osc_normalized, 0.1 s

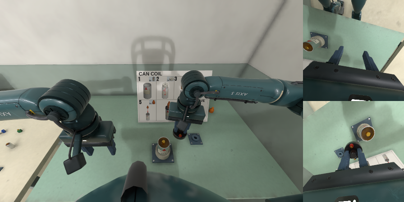R 350 -150 971, 0 -1 -100, 28 96 -1, 24. L 280 129 1002, 0 0 -100, 8 100 0, 60. Base. Camera 113 -9 1344, 74 -8 -67, -10 -99 0

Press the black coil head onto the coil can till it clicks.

[-0.015, 0.090, -0.015, 0.004, -0.001, 0.072, 0.99, 0.000, 0.000, 0.000, 0.000, 0.000, 0.000, -0.09, 0.000, 0.000, 0.000]
